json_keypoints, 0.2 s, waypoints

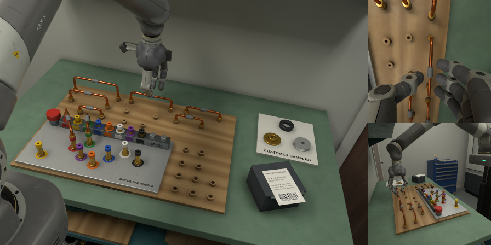R 767 -29 104, 5 0 -100, 100 5 5, 22, tips 0 -23 176, 30 21 178, 0 21 179, -30 21 178. Base. Camera -120 -318 758, 75 13 -65, 26 -96 9
{"arm": {"points": [760.9, -29.2, 223.4, 746.1, -30.2, 102.5, 787.5, -28.3, 104.6], "thumb": [0.0, -23.3, 176.3], "index": [30.3, 20.9, 177.8], "middle": [0.0, 21.5, 178.6], "ring": [-30.3, 21.0, 178.1]}, "base": [0.0, 0.0, 0.000]}

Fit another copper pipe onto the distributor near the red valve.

{"arm": {"points": [764.1, -31.1, 217.9, 749.3, -32.1, 97.0, 790.9, -29.8, 99.1], "thumb": [0.0, -23.5, 176.3], "index": [30.3, 21.0, 177.8], "middle": [0.0, 21.6, 178.5], "ring": [-30.3, 20.6, 178.2]}}
